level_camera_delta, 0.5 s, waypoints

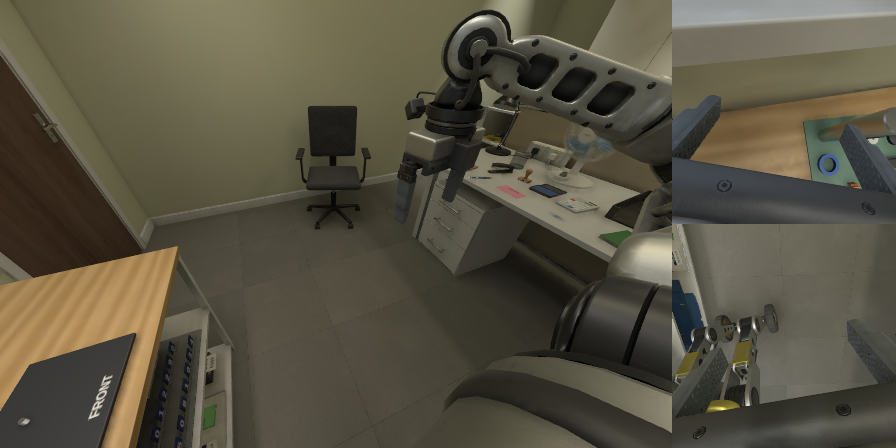R 155 206 325, 0 100 0, 85 0 53, 110. L -776 257 -538, -64 77 0, -1 0 100, 110. Base. Head -32 38. Camera 1345, 0 61 79, 100 0 0

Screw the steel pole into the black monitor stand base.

R500500500500500500500 L500500499500500500500 B500500428
